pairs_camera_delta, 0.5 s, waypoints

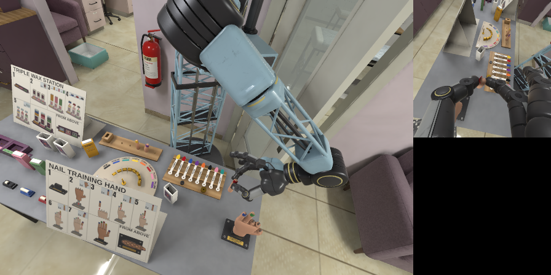R 106 154 665, -75 27 60, 16 -80 57, 9, tips 0 -17 175, 30 95 177, 0 15 177, -30 94 176. Base. Camera 884, 15 -64 -76

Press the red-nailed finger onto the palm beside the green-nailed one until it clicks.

position x=+85 y=+72 z=-37 rotation rx=-0.6 ry=-1.8 rz=-2.0 grip=-9 thumb thumb_x=+0 thumb_y=+19 thumb_z=-9 middle middle_x=+0 middle_y=-29 middle_z=-15 ring ring_x=+0 ring_y=+0 ring_z=+0 | base forward=+0 left=+0 turn_left=+0.0
